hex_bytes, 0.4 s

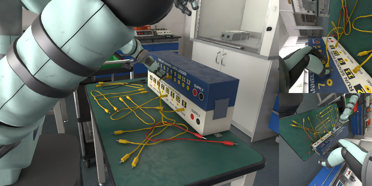R 117 6 504, 54 80 -26, -24 44 87, 8, tips 13 25 105, 13 54 105, 6 37 63. L 104 303 880, 62 74 25, -44 6 90, 10, tips 13 -23 104, 13 -55 106, 6 -36 61. Base. Camera 458, 0 39 92, 100 1 0

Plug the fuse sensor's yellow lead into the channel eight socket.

800800800800800800E76800800800800800800800800800800800800800800800FFF8017C280081685B802800800800800800800
